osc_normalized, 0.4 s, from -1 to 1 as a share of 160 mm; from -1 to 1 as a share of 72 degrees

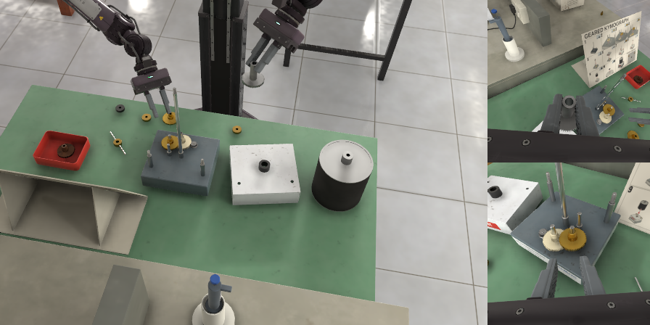R 395 -84 888, 61 47 -64, 61 -79 0, 30. L 479 200 1209, 62 -45 -64, -59 -81 0, 17. Base. Camera 1376 309 2025, -59 -8 -80, -18 98 4

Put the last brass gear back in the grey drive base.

[-0.466, -0.176, -0.239, -0.003, 0.003, 0.105, 0.46, 0.002, -0.001, -0.001, 0.000, 0.000, 0.000, 1.00, 0.000, 0.000, 0.000]
